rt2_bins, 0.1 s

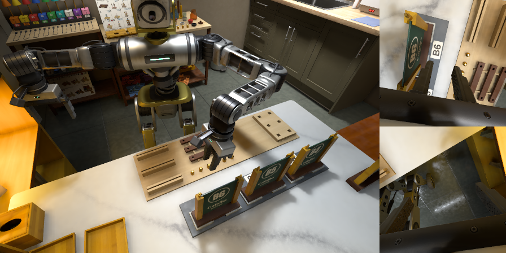R 249 -400 1032, 0 0 -100, 0 -100 0, 110. L 504 117 987, 5 -16 -99, -97 -26 0, 33. Base. Camera 854 4 1512, -70 10 -71, 16 99 -1

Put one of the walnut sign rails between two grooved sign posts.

0 128 128 128 128 128 128 0 115 129 115 131 129 128 178 128 128 128
